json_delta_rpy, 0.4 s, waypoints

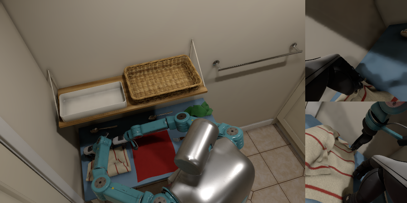R 604 147 22, 12 14 -98, 65 73 18, 52, tips 15 11 125, 21 78 126, 4 79 125. L 663 302 35, 3 3 -100, -64 -77 -4, 0, tips 14 -40 124, 22 -48 125, 3 -47 125. Base. Camera -86 397 1386, 48 -39 -79, -67 -75 -3

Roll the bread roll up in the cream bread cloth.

{"right": {"position": {"x": -2.9, "y": -1.8, "z": -0.3}, "rotation": {"roll": -4.2, "pitch": 3.9, "yaw": 0.8}, "grip": 0.51, "thumb": {"thumb_x": 0.8, "thumb_y": 3.6, "thumb_z": 0.0}, "index": {"index_x": 0.0, "index_y": 0.1, "index_z": 0.0}, "middle": {"middle_x": 0.1, "middle_y": 0.2, "middle_z": -0.1}}, "left": {"position": {"x": 0.0, "y": -0.4, "z": 0.1}, "rotation": {"roll": -0.4, "pitch": -0.8, "yaw": -0.1}, "grip": 0.01, "thumb": {"thumb_x": 6.8, "thumb_y": -35.6, "thumb_z": -20.2}, "index": {"index_x": -4.4, "index_y": 24.7, "index_z": -13.9}, "middle": {"middle_x": 1.8, "middle_y": 13.8, "middle_z": -8.1}}, "base": {"forward": 0.3, "left": 0.1, "turn_left": 0.1}}
